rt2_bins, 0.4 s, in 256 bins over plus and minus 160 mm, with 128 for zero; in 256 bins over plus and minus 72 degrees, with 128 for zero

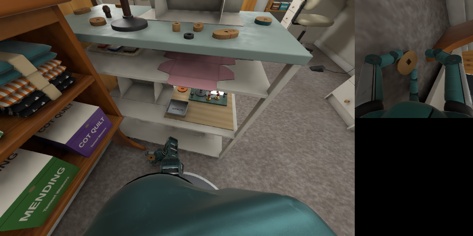R 470 24 28, 44 64 -63, 89 -23 39, 56, tips 0 -36 153, 32 19 152, -31 18 153. Base. Head -24 52. Camera 98 -31 915, 56 -25 -79, -41 -91 0

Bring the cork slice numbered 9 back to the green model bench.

0 128 128 130 128 128 128 194 128 131 127 124 126 128 131 126 127 128 128 128 128 128
